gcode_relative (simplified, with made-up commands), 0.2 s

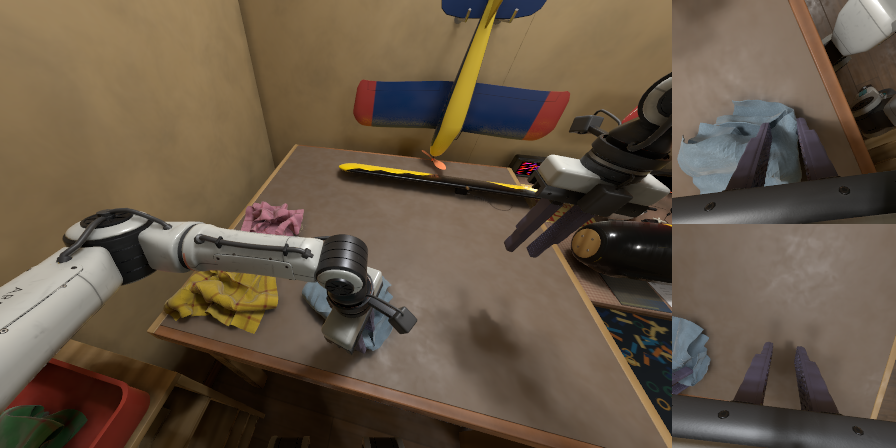R 421 -353 972, 2 8 -100, -26 -96 -8, 30. L 316 -58 807, -1 -19 -98, -87 48 -8, 34. Base. Head 0 45. Camera 151 0 1301, 71 0 -71, 0 -100 0

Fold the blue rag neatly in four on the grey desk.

T2 G91 G1 X0.0 Y2.2 Z16.0 A0.2 B0.5 C0.7 S37.3
